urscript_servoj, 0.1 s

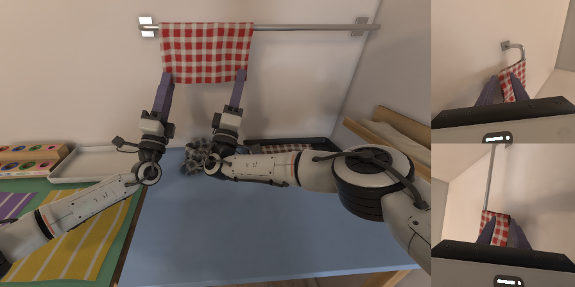R joints 88 -1 -118 55 -30 -94 45, 721 -70 292, 71 -24 66, 69 5 -72, 41. L joints 60 28 -69 77 -87 -52 37, 710 134 287, 72 -15 68, -69 -5 72, 40. Torso joints 196. Base. Head 0 32. Camera 160 0 427, 85 0 -53, 0 -100 0
servoj([1.5334, -0.0152, -2.0608, 0.9670, -0.5159, -1.6332, 0.7819]) # right
rq_move(174) # right
servoj([1.0408, 0.4892, -1.1980, 1.3482, -1.5243, -0.9075, 0.6379]) # left
rq_move(176) # left
set_torso([0.196])
set_base([0.000, 0.000, 0.0000])
set_head([0.0004, 0.5590])

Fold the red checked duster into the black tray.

servoj([1.5421, -0.0133, -2.0550, 0.9687, -0.5144, -1.6261, 0.7766]) # right
servoj([1.0463, 0.4886, -1.1944, 1.3484, -1.5195, -0.9002, 0.6332]) # left
set_base([0.000, 0.000, -0.0003])
set_head([0.0004, 0.5600])
